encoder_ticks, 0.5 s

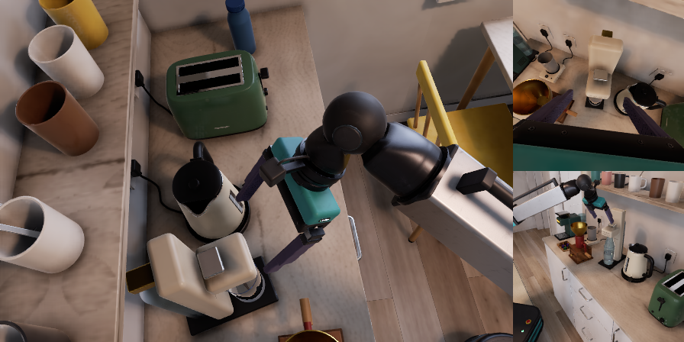R joints -4 114 296 -152 92 -49, 877 174 384, 29 50 -82, 87 -50 0, 121. Torso joints 658. Camera 685 269 1004, 38 -25 -89, -77 -62 -15
2003,3349,296,320,3098,1485,121,658

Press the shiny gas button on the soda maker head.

2015,3355,293,322,3113,1482,128,658
